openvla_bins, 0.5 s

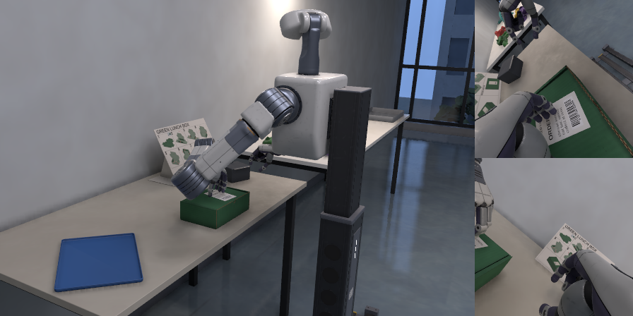R 84 34 2058, -49 78 39, -80 -58 16, 23, tips 15 21 125, 15 73 125, 6 44 74, -10 40 66, -22 39 60. L -85 136 1880, -14 96 24, -48 14 -87, 75, tips 15 -1 124, 22 -90 126, 4 -92 126, -12 -92 122, -28 -94 107. Base. Camera 1509, 3 -96 -26

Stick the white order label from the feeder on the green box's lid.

128 128 128 128 128 128 61 128 128 128 128 128 128 128 128 128 128 128 128 128 128 128 132 140 134 128 128 128 201 128 128 128 127 127 128 128 128 128 128 128 128 128 128 128 128 128 128
